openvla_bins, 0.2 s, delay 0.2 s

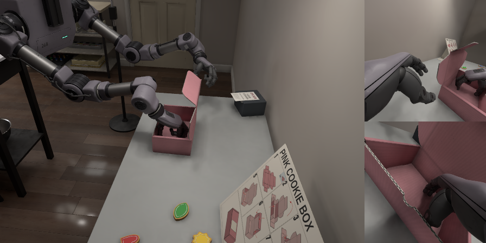R -41 61 1144, -1 83 55, 98 -11 19, 71, tips 14 3 124, 24 88 125, 5 88 125, -11 40 65, -27 38 59. L 87 -172 1270, -29 93 -23, -81 -11 57, 58, tips 15 -10 125, 24 -83 125, 5 -83 125, -11 -40 66, -27 -38 59. Base. Camera 1506, 2 -83 -56

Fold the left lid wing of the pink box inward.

128 128 128 128 128 128 179 128 128 128 128 128 128 128 128 128 128 128 128 128 128 128 140 131 121 113 105 133 154 128 128 128 128 128 128 128 128 128 128 128 128 128 128 128 128 128 128
